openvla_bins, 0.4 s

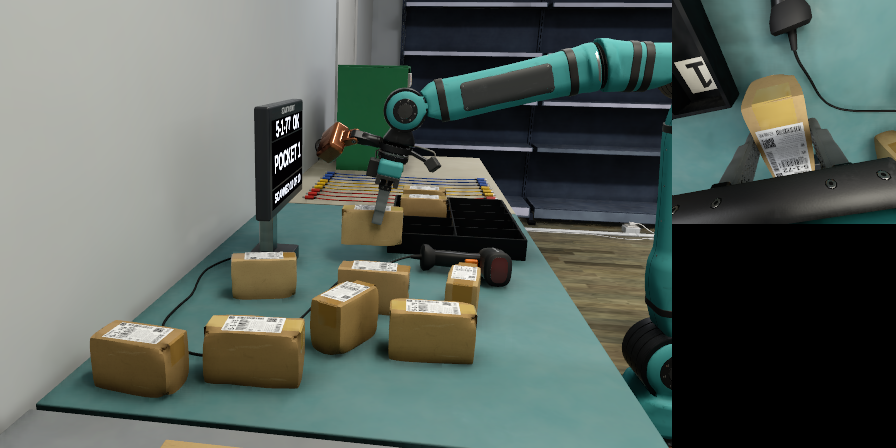R 89 -20 1227, -22 94 27, -11 25 -96, 55. Camera 1219, 2 -97 -26

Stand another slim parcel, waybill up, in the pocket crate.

170 89 175 129 129 130 120
